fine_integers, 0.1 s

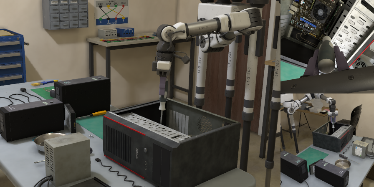R 734 162 290, 7 0 -100, 76 65 5, 31. Base. Camera 1837 1256 731, -64 -71 -28, -75 67 1
73410,16181,28981,12861,28020,451,3091,0,0,0

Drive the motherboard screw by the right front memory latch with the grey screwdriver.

73477,13853,27035,13998,27414,484,2163,0,-7,0
